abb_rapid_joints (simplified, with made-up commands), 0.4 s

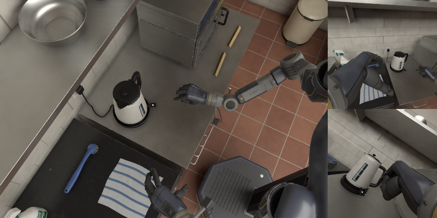R joints 64 41 -124 84 -89 -42 134, 547 -104 147, 78 23 -58, 56 16 81, 0, tips 21 44 80, 17 48 124, 6 43 74, -10 40 67, -22 39 60. L joints 82 40 -38 125 80 -93 28, 395 267 410, 22 -63 -75, -98 -11 -19, 96, tips 15 12 123, 21 -106 124, 4 -106 125, -13 -107 122, -28 -104 102. Torso joints 743. Camera 342 396 1331, 18 -34 -92, -88 -47 0
T_ROB_R: MoveAbsJ [64.1,41.0,-124.3,84.2,-89.0,-42.2,133.8], v10, fine, tool0;
T_ROB_R: g_MoveTo 0.0;
T_ROB_R: Set_thumb [21.2,44.1,80.3];
T_ROB_R: Set_index [17.2,47.7,124.5];
T_ROB_R: Set_middle [5.9,43.3,74.5];
T_ROB_R: Set_ring [-9.9,39.7,66.7];
T_ROB_R: Set_little [-22.3,39.1,59.6];
T_ROB_L: MoveAbsJ [82.4,39.5,-37.7,124.6,80.4,-93.0,28.0], v10, fine, tool0;
T_ROB_L: g_MoveTo 96.0;
T_ROB_L: Set_thumb [15.0,12.0,123.1];
T_ROB_L: Set_index [21.1,-105.6,124.2];
T_ROB_L: Set_middle [4.0,-106.2,125.3];
T_ROB_L: Set_ring [-12.6,-106.9,121.5];
T_ROB_L: Set_little [-28.2,-104.4,102.2];
Set_torso [743.4];

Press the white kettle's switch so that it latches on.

T_ROB_R: MoveAbsJ [65.6,41.5,-126.0,85.3,-89.6,-43.3,134.3], v20, fine, tool0;
T_ROB_R: Set_thumb [21.2,44.2,80.3];
T_ROB_R: Set_index [17.1,47.2,124.5];
T_ROB_R: Set_middle [5.9,43.3,74.4];
T_ROB_R: Set_ring [-9.9,39.7,66.6];
T_ROB_R: Set_little [-22.3,39.1,59.5];
